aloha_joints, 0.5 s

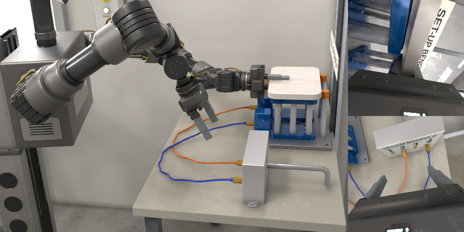R joints 127 18 -117 119 -70 -2 19, 543 -170 166, 44 -9 -89, -21 -98 0, 110. L joints 78 27 -98 80 22 -40 -11, 820 139 179, 98 -21 0, 0 0 100, 20. Torso joints 643. Base. Camera 494 -1485 771, -4 92 -40, 100 2 -6
[1.367, 0.480, -1.706, 1.400, 0.381, -0.692, -0.191, 0.18, 2.209, 0.321, -2.049, 2.077, -1.213, -0.036, 0.323, 1.00, 0.643, 0.000, 0.000, 0.000]

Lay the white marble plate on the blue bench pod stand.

[1.346, 0.464, -1.719, 1.357, 0.451, -0.663, -0.212, 0.00, 2.209, 0.320, -2.049, 2.078, -1.213, -0.037, 0.325, 1.00, 0.643, 0.000, 0.000, 0.000]
